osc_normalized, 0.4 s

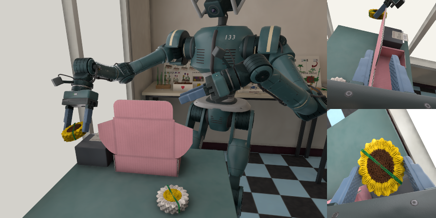R 679 -284 166, 46 16 -87, 11 -99 -12, 69. L 544 34 271, 31 -86 -40, -94 -33 0, 28. Base. Camera 1087 267 431, -83 -46 -31, -48 88 -2

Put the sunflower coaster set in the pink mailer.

[-0.386, -0.054, -0.012, 0.061, 0.072, 0.233, -0.19, 0.044, -0.093, -0.056, 0.000, 0.000, 0.000, 0.48, 0.000, 0.000, 0.000]
